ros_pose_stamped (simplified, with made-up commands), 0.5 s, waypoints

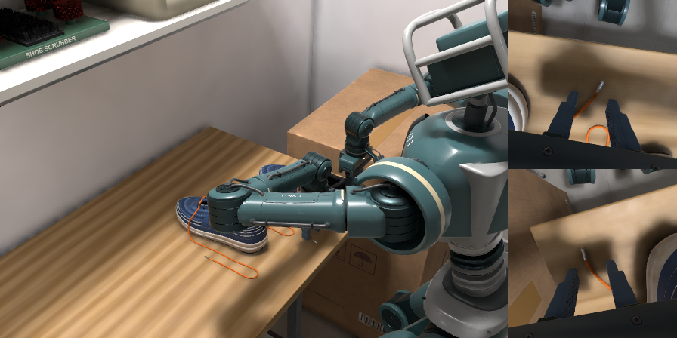R 363 -124 28, -1 -1 -100, -10 99 -1, 36. L 328 109 26, 1 1 -100, -4 100 1, 36. Base. Camera -278 889 919, 59 -56 -57, -70 -71 -3
right_pose: {position: {x: 0.3626, y: -0.1241, z: 0.0279}, orientation: {x: 0.051, y: -0.999, z: 0.003, w: 0.004}}
right_gripper: {position: 0.0359}
left_pose: {position: {x: 0.3280, y: 0.1092, z: 0.0263}, orientation: {x: -0.020, y: 1.000, z: 0.004, w: 0.007}}
left_gripper: {position: 0.0364}
base: {forward: 0.0000, left: 0.0000, turn_left: 0.000}

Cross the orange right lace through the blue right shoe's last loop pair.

right_pose: {position: {x: 0.3692, y: -0.1223, z: 0.0327}, orientation: {x: 0.066, y: -0.998, z: 0.003, w: 0.004}}
left_pose: {position: {x: 0.3356, y: 0.1100, z: 0.0306}, orientation: {x: -0.013, y: 1.000, z: 0.004, w: 0.007}}
base: {forward: 0.0000, left: 0.0001, turn_left: 0.000}
